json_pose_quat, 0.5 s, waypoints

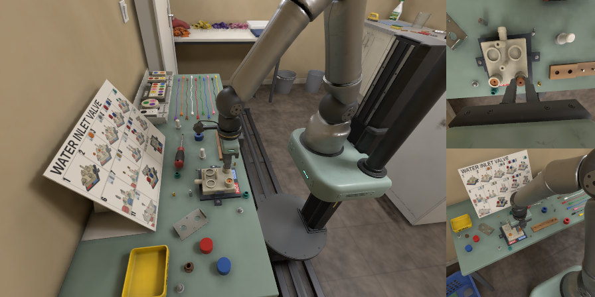R 428 92 891, 0 0 -100, -1 -100 0, 17. Base. Camera 515 555 1379, -11 -73 -67, -99 13 3
{"arm": {"position": [0.428, 0.092, 0.891], "rotation": [0.000, 1.000, -0.004, 0.000], "gripper": 0.017}, "base": [0.000, 0.000, 0.000]}

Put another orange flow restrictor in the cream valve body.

{"arm": {"position": [0.427, 0.092, 0.885], "gripper": 0.013}}
